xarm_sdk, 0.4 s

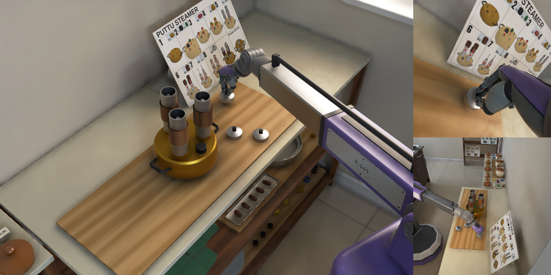R 919 3 67, 0 0 -100, 100 9 0, 5, tips 15 37 121, 24 57 122, 7 58 123, -8 28 66, -17 31 58. Base. Camera -201 689 1148, 62 -33 -71, -48 -88 -1
arm.set_servo_cartesian([919.2, 3.2, 67.1, -180.0, -0.1, 95.0])
arm.set_gripper_position(47)
arm.move_thumb(15.2, 37.1, 121.4)
arm.move_index(23.7, 56.8, 121.7)
arm.move_middle(6.7, 57.7, 123.0)
arm.move_ring(-7.6, 27.7, 65.9)
arm.move_little(-16.7, 30.7, 57.5)
base.move(0.0, 0.0, 0.0)

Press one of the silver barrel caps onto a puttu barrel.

arm.set_servo_cartesian([909.1, 25.9, 156.4, -179.9, -0.1, 95.0])
arm.set_gripper_position(0)
arm.move_thumb(15.9, 49.4, 116.3)
arm.move_index(22.7, 51.9, 120.7)
arm.move_middle(5.7, 49.7, 120.0)
arm.move_ring(-8.6, 28.7, 63.0)
arm.move_little(-16.6, 31.4, 57.1)
base.move(0.1, 0.0, 0.0)
